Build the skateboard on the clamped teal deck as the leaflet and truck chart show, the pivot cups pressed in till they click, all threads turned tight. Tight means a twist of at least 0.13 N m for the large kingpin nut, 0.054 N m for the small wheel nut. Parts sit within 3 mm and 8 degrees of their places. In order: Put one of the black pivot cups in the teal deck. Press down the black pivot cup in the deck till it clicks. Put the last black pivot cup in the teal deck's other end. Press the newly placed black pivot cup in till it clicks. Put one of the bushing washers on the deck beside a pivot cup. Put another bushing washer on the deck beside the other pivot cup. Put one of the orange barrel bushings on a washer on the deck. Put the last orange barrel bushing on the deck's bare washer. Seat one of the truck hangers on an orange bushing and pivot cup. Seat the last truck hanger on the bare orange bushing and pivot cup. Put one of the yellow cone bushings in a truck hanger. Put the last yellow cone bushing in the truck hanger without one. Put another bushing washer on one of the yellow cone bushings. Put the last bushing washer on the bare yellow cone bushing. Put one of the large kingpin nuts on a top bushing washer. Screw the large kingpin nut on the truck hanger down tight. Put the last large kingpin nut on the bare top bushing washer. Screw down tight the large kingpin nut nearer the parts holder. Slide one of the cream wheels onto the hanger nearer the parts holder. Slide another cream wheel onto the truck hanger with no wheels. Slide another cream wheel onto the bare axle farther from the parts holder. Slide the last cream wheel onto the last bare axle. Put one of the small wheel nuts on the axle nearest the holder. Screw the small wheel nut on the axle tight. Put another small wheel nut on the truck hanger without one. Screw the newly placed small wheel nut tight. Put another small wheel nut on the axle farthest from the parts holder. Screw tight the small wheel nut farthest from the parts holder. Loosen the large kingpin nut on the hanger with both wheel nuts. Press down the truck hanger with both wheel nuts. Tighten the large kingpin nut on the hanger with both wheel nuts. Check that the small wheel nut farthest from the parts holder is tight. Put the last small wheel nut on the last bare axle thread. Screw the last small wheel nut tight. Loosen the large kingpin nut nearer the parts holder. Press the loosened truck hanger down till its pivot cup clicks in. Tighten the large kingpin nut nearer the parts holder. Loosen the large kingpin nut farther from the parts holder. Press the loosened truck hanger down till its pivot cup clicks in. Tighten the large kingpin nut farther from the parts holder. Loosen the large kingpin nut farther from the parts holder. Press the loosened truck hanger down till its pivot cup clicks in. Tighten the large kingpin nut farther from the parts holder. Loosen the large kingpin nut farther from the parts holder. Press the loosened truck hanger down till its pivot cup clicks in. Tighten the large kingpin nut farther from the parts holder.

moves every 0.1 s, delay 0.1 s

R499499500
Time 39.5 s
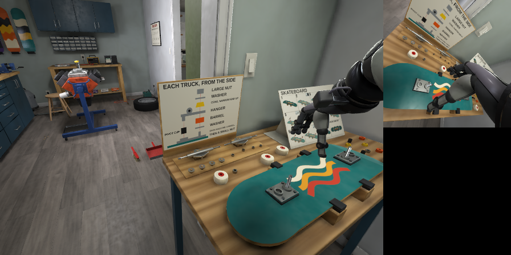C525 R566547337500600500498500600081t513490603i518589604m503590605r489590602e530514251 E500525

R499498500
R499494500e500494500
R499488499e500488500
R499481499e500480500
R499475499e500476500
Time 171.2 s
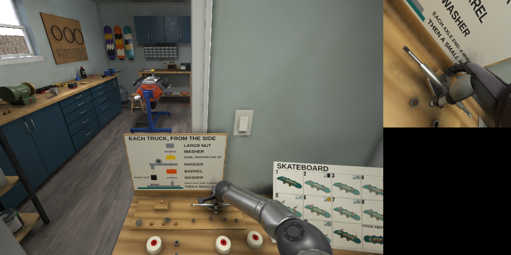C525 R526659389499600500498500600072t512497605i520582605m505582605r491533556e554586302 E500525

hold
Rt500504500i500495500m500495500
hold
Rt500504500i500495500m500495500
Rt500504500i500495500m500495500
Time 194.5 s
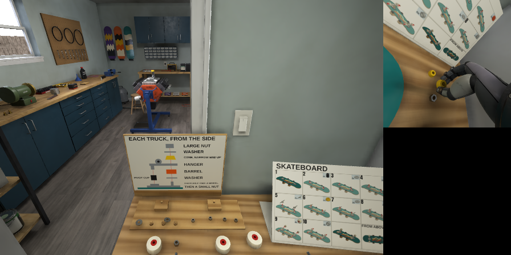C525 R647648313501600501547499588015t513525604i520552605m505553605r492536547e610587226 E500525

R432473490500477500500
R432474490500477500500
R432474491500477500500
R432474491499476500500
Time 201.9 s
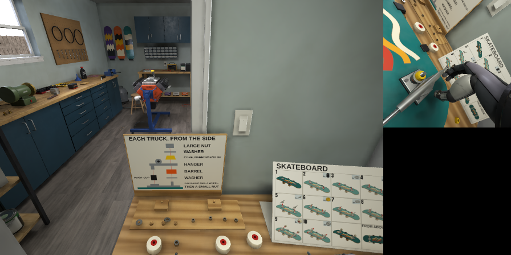C525 R597632308502600502477499597036t513515605i520563606m505563606r492534555e607589211 E500525

R561520517500507500500
R561520517500507500500
R561520517500507500500
R560521518500507500500
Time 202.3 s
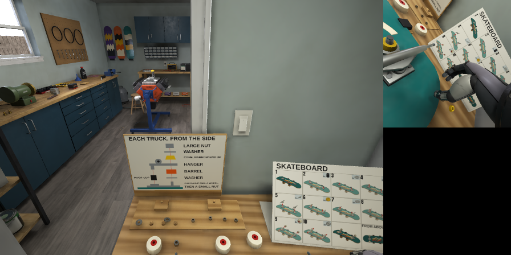C525 R617639313500600501485499599036t513515605i520563606m505563606r492534555e609588218 E500525

R559523518499507500500
R558525517499507500500
R556527516500506500500
R552527514500506499500
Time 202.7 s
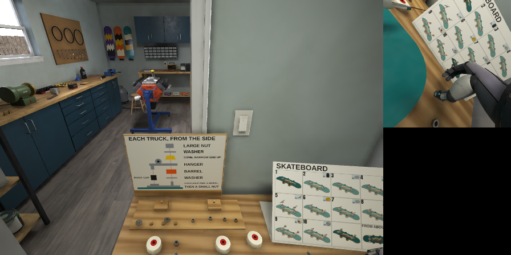C525 R637647319499600500493500600036t513515605i520563606m505563606r492534555e611586231 E500525

R538519511
hold
hold
hold
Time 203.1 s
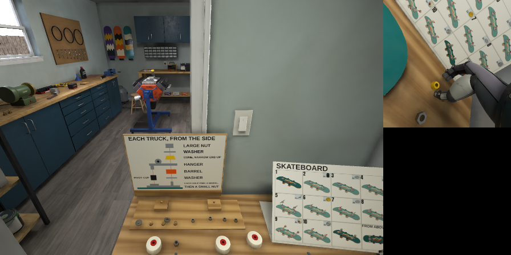C525 R651654323499600500498500600036t513515605i520563606m505563606r492534555e610584247 E500525

hold
R499499500
hold
hold
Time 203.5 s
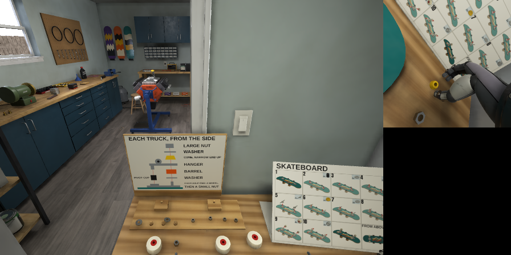C525 R651654324500600500498500600036t513515605i520563606m505563606r492534555e610584248 E500525

hold
hold
hold
R498498499
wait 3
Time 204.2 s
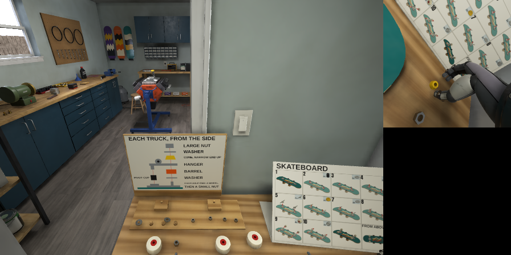C525 R651654323500600500498500600036t513515605i520563606m505563606r492534555e610584247 E500525

R499511503
R499522507
R499528507
R499526506
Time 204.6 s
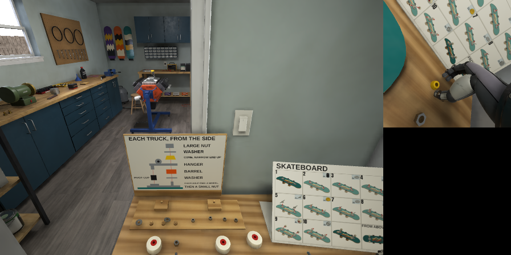C525 R651657324500600500498500600036t513515605i520563606m505563606r492534555e609584250 E500525

R499517502
hold
hold
hold
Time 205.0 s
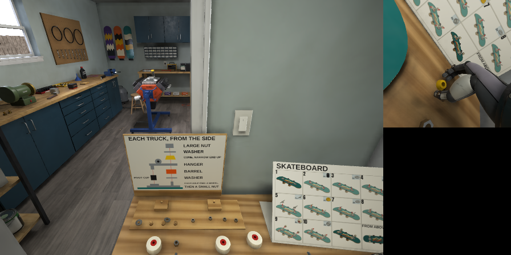C525 R651664326500600500498500600036t513515605i520563606m505563606r492534555e607587255 E500525

Rt500500499m500500499
hold
Rt500506500i499494500m500494500
Rt500505500m500495500
hold
Rt500505500i500494500m500495500
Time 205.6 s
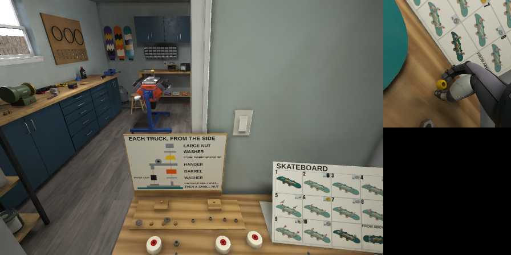C525 R651664326500600500498500600029t513518605i520560606m505560605r492534555e607588255 E500525

Ri500494500m500495500
Rt500504500i500494500m500495500
Rt500505500i500493500m500495500
Rt499500500i500498499m500495500
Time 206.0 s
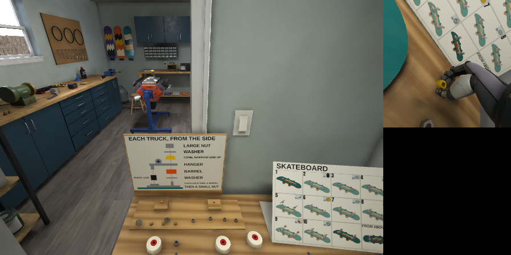C525 R651664326500600500498500600020t513522605i520554606m505554605r492534555e607588255 E500525

Rm500495500
Rt500505499i500496499m500499499
Rt501510498i499494499m500498499r500500499
Rt501515496i499492498m500497498r500500497
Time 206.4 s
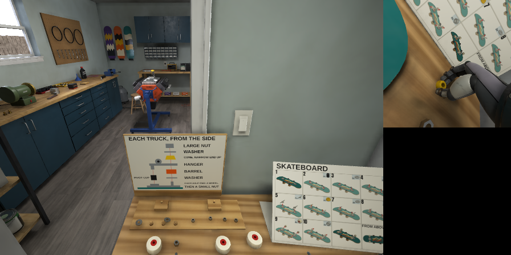C525 R651664326500600500498500600018t513521605i520552605m505551606r492534555e607588255 E500525

R498495500m500496498
R498488500i499492498m500495498
R499476500t502513497r500500498
R499463500r500500498
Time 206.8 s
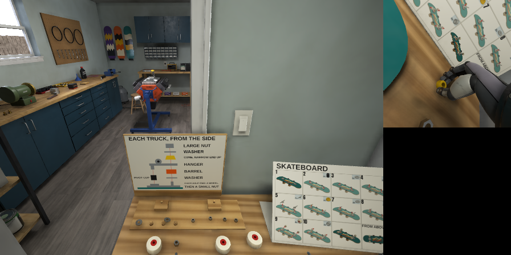C525 R651663326500600500498500600015t512524604i520551606m506552605r492534552e607587255 E500525

R499452499m499494497r500500498
R498445499
R499452499r500500498
R499469499
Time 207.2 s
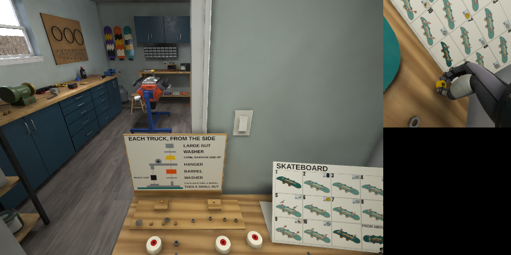C525 R651649326500600500498500600014t513524605i521550606m505552605r492534550e610582248 E500525

hold
Rr500501498
hold
hold
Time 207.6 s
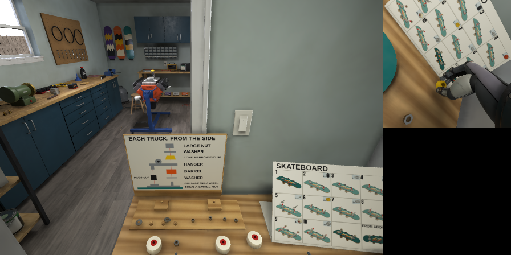C525 R651642326500600500498500600014t513524605i521550606m505552605r492534549e610582245 E500525

B499504500
Ri498493497m500494498r499501500 B497517500
B494533500
B492544500
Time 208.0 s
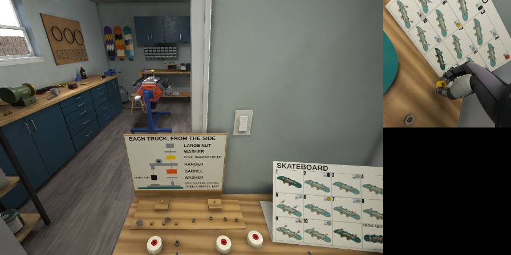C525 R650643326499600500498500600014t513524605i520549606m505552605r492535547e608582245 E500525

B491546500
B493539499
R502502499500501500500 B496525499
hold
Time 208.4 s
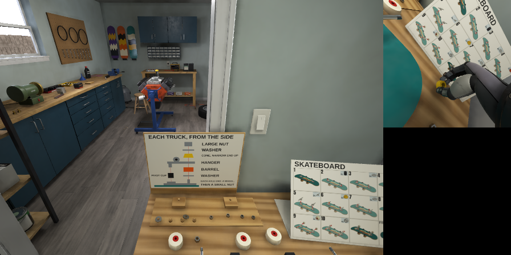C525 R652641326500600500498500600014t513524605i520549605m505552605r491535547e612582246 E500525

hold
hold
hold
hold
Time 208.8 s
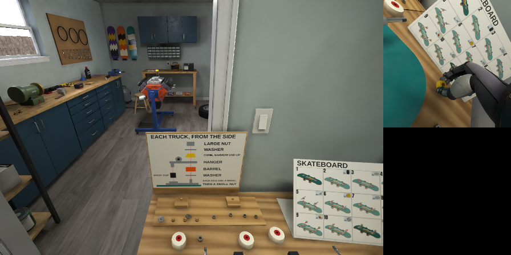C525 R651642325500600500499500600014t513524605i520549605m505552605r491535547e609582245 E500525

hold
hold
hold
R479492497500487500500
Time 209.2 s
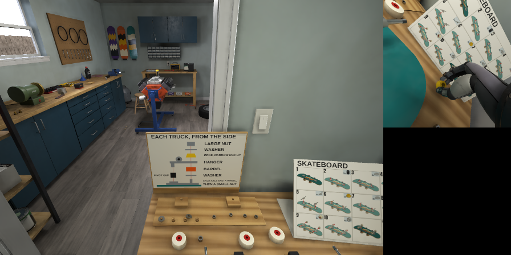C525 R651642326500600500499500600014t513524605i520549605m505552605r491535547e610582245 E500525

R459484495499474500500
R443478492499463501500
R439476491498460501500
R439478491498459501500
